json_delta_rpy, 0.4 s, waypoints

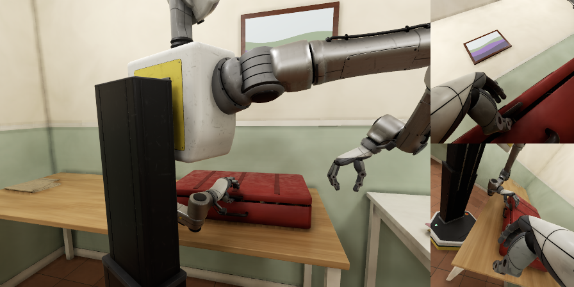R 490 -341 233, 0 0 -100, -26 96 0, 39, tips 14 23 134, 25 78 135, 6 79 135, -12 79 132. L 388 81 141, 83 11 -55, -55 -7 -83, 43, tips 14 -21 134, 24 -80 135, 6 -80 135, -11 -81 132. Base. Camera -393 -532 509, 73 67 -14, 67 -74 -2

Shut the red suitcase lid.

{"right": {"position": {"x": 0.0, "y": -0.1, "z": 0.0}, "thumb": {"thumb_x": 0.3, "thumb_y": 0.0, "thumb_z": 0.2}, "index": {"index_x": -0.5, "index_y": 0.7, "index_z": -0.2}, "middle": {"middle_x": 0.0, "middle_y": 0.2, "middle_z": 0.1}, "ring": {"ring_x": 0.0, "ring_y": -0.1, "ring_z": 0.0}}, "left": {"position": {"x": -0.4, "y": -0.4, "z": -7.4}, "rotation": {"roll": 0.0, "pitch": 0.1, "yaw": 0.0}, "grip": 0.41, "thumb": {"thumb_x": -0.2, "thumb_y": -1.1, "thumb_z": -0.2}, "index": {"index_x": 0.0, "index_y": 0.1, "index_z": 0.0}, "middle": {"middle_x": 0.0, "middle_y": -1.0, "middle_z": -0.2}, "ring": {"ring_x": 0.0, "ring_y": 0.9, "ring_z": -0.6}}, "base": {"forward": 0.1, "left": -0.5, "turn_left": 0.0}}
